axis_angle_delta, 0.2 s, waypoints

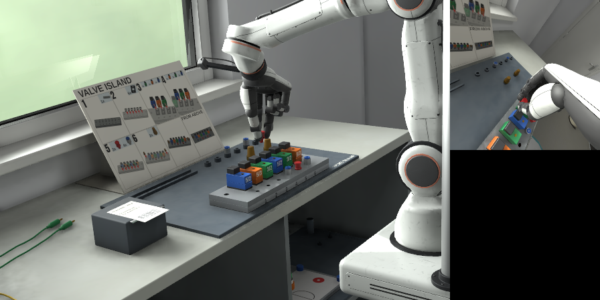R 547 -62 133, 3 -2 -100, 27 -96 2, 3, tips 22 52 176, 33 73 177, 9 80 178, -15 61 79, -31 59 72. Base. Camera -564 1422 656, 61 -74 -29, -78 -62 -8

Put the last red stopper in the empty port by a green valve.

position: -4.7 3.4 -0.5; rotation: 0.06 0.14 -0.99 10.4; gripper: 0.0; thumb: 0.0 1.0 -0.3; index: -0.1 -0.4 -0.1; middle: 0.0 -0.8 -0.4; ring: 0.0 0.1 0.0; little: 0.1 0.0 0.0
base: 0.0 0.0 0.0
